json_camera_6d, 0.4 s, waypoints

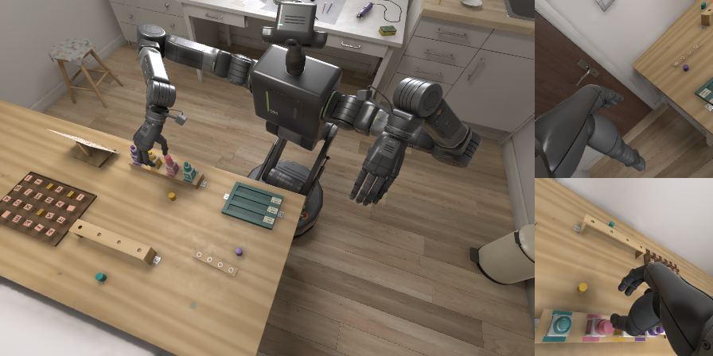R -375 -71 918, -1 54 84, -63 65 -42, 40, tips 15 20 124, 24 75 125, 6 74 125, -10 40 66, -21 39 59. L 244 4 680, -3 55 84, 50 -71 48, 96, tips 15 12 123, 21 -106 124, 4 -106 125, -13 -107 122, -28 -104 102. Base. Camera 901, 2 -55 -84
{"right": {"position": [-0.375, -0.071, 0.918], "rotation": [0.779, 0.535, -0.327, -0.627, 0.654, -0.424], "gripper": 0.040, "thumb": [0.015, 0.020, 0.124], "index": [0.024, 0.075, 0.125], "middle": [0.006, 0.074, 0.125], "ring": [-0.010, 0.040, 0.066], "little": [-0.021, 0.039, 0.059]}, "left": {"position": [0.244, 0.004, 0.680], "rotation": [-0.863, -0.435, 0.258, 0.505, -0.715, 0.485], "gripper": 0.096, "thumb": [0.015, 0.012, 0.123], "index": [0.021, -0.106, 0.124], "middle": [0.004, -0.106, 0.125], "ring": [-0.013, -0.107, 0.122], "little": [-0.028, -0.104, 0.102]}, "base": [0.000, 0.000, 0.000]}

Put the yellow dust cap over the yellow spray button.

{"right": {"position": [-0.358, 0.023, 0.948], "rotation": [0.853, 0.447, -0.269, -0.521, 0.707, -0.478], "gripper": 0.042, "thumb": [0.015, 0.018, 0.124], "index": [0.023, 0.076, 0.125], "middle": [0.006, 0.075, 0.125], "ring": [-0.010, 0.040, 0.065], "little": [-0.021, 0.039, 0.059]}, "left": {"position": [0.244, 0.006, 0.680], "rotation": [-0.863, -0.435, 0.258, 0.505, -0.715, 0.483], "gripper": 0.096, "thumb": [0.015, 0.012, 0.123], "index": [0.021, -0.106, 0.124], "middle": [0.004, -0.106, 0.125], "ring": [-0.013, -0.107, 0.122], "little": [-0.028, -0.104, 0.102]}, "base": [0.000, 0.000, 0.000]}
